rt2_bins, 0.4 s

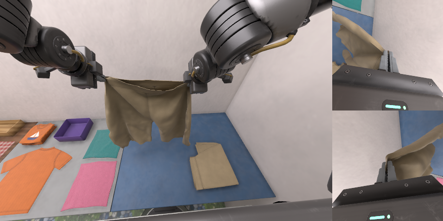R 531 -137 583, 71 -1 -71, -71 -1 -71, 3. L 533 213 620, 71 0 -71, 71 0 71, 3. Base. Camera 131 -6 837, 70 -5 -72, -7 -100 0

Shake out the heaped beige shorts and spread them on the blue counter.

0 128 128 128 128 128 128 255 128 128 128 128 128 128 253 128 128 128
